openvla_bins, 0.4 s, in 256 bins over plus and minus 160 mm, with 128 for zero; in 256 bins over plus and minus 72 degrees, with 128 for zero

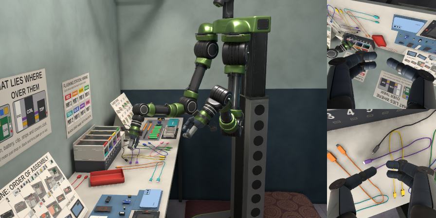R -181 231 1924, -14 89 44, 24 -40 88, 19, tips 0 -18 130, 12 18 131, -12 17 131. L 90 111 1465, -63 61 48, -20 47 -86, 20, tips 0 19 129, 12 -17 130, -12 -17 130. Base. Camera 735, -3 -97 -23

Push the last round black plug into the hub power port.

128 129 126 128 128 128 38 128 128 128 128 128 128 128 128 128 128 130 126 128 128 128 41 128 128 128 128 128 128 128 128 128 144 184 110
